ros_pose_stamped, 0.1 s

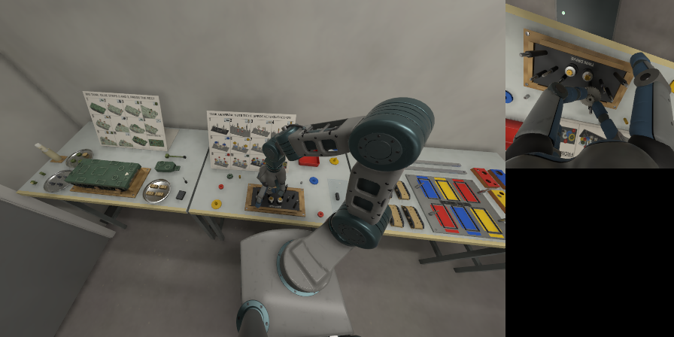R 367 57 102, 0 0 -100, 62 79 0, 19, tips 0 -18 157, 97 0 156, 0 19 157, -97 0 156. Base. Camera 12 158 756, 58 -4 -82, -7 -100 0
pose: {position: {x: 0.3668, y: 0.0574, z: 0.1016}, orientation: {x: 0.328, y: 0.945, z: 0.000, w: 0.001}}
gripper: {position: 0.0188}
thumb: {thumb_x: 0.0000, thumb_y: -0.0184, thumb_z: 0.1572}
index: {index_x: 0.0970, index_y: 0.0000, index_z: 0.1557}
middle: {middle_x: 0.0000, middle_y: 0.0193, middle_z: 0.1572}
ring: {ring_x: -0.0967, ring_y: 0.0000, ring_z: 0.1559}
base: {forward: 0.0000, left: 0.0000, turn_left: 0.000}

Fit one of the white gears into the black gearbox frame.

pose: {position: {x: 0.3668, y: 0.0575, z: 0.0955}, orientation: {x: 0.328, y: 0.945, z: 0.000, w: 0.001}}
gripper: {position: 0.0038}
thumb: {thumb_x: 0.0000, thumb_y: -0.0111, thumb_z: 0.1540}
index: {index_x: 0.0968, index_y: 0.0000, index_z: 0.1558}
middle: {middle_x: 0.0000, middle_y: 0.0073, middle_z: 0.1514}
ring: {ring_x: -0.0968, ring_y: 0.0000, ring_z: 0.1558}
